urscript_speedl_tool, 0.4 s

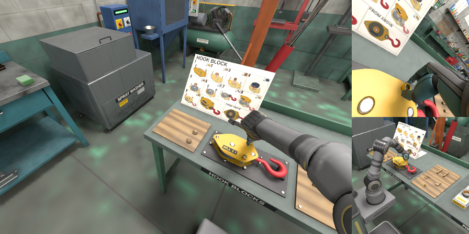R 321 523 384, -2 100 -1, 84 2 54, 6, tips 12 27 104, 13 53 105, 5 37 53. Base. Camera 589, 0 69 72, 100 0 0

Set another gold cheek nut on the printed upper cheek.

speedl(in_tool([-0.003, 0.000, 0.002, 0.00, -0.01, 2.06]), a=5)
rq_move(255)
set_thumb([0.000, 0.000, 0.000])
set_index([0.000, 0.000, 0.000])
set_middle([0.000, 0.000, 0.000])
set_base([0.000, 0.000, 0.000])
